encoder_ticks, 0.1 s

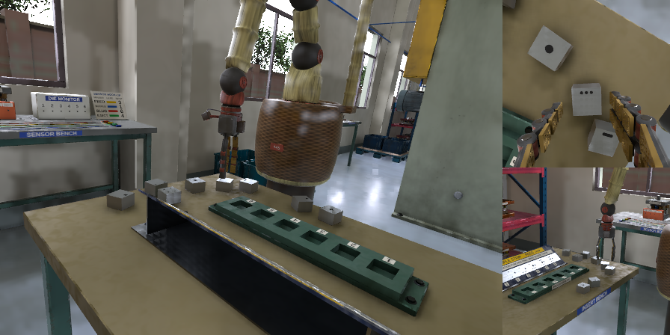R joints 3 25 44 96 0 16 -116, 503 -20 922, -1 0 -100, -92 -39 1, 68. Torso joints 413. Base. Camera 1219 521 1176, -82 -51 -26, -55 83 10
2077,2335,2544,3136,2053,2226,732,68,413,0,0,2048

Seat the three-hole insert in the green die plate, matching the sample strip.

2077,2344,2546,3130,2053,2221,734,68,413,0,0,2048
